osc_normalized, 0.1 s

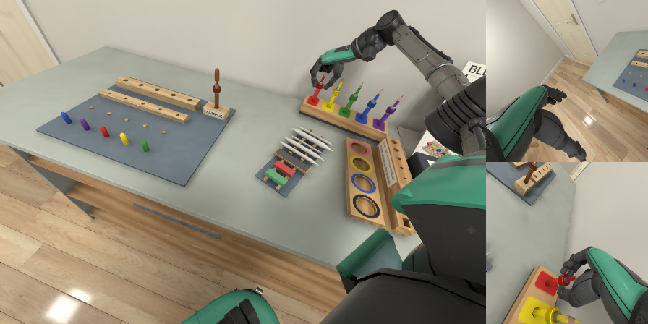R 544 -648 917, 9 -15 -99, 89 45 1, 22, tips 15 28 124, 24 65 125, 6 66 125, -10 40 64, -21 39 58. L 484 288 1290, 0 0 -100, -95 -30 0, 96, tips 15 12 123, 21 -106 124, 4 -106 125, -13 -107 122, -28 -104 102. Base. Head -32 39. Camera 163 -46 1214, 51 -42 -76, -52 -84 11

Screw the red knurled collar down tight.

[0.000, 0.000, 0.000, 0.000, 0.000, 0.000, 0.53, 0.000, 0.000, 0.000, 0.000, 0.000, 0.000, 0.000, 0.000, 0.000, 0.000, 0.000, 0.010, 0.000, 0.000, 0.000, 0.000, 0.000, 0.000, 0.000, 0.000, 0.000, -1.00, 0.000, 0.000, 0.000, 0.000, 0.000, 0.000, 0.000, 0.000, 0.000, 0.000, 0.000, 0.000, 0.000, 0.000, 0.000, 0.000, 0.000, 0.000, 0.000, 0.000]
